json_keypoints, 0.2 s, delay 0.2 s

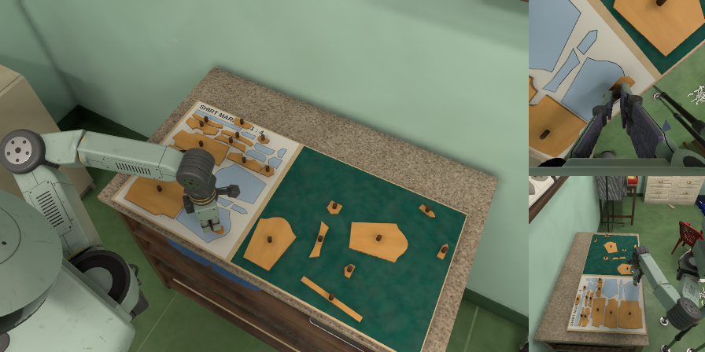R 517 3 74, 0 0 -100, -62 -78 0, 11. Base. Camera 209 -412 1042, 44 33 -84, 59 -81 -2
{"arm": {"points": [516.8, 3.6, 193.7, 526.2, 15.5, 73.7, 507.1, -8.5, 73.7]}, "base": [0.0, 0.0, 0.000]}

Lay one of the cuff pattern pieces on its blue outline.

{"arm": {"points": [602.4, 24.8, 207.5, 609.0, 32.3, 87.5, 596.4, 16.9, 87.5]}, "base": [-0.2, 0.0, 0.000]}
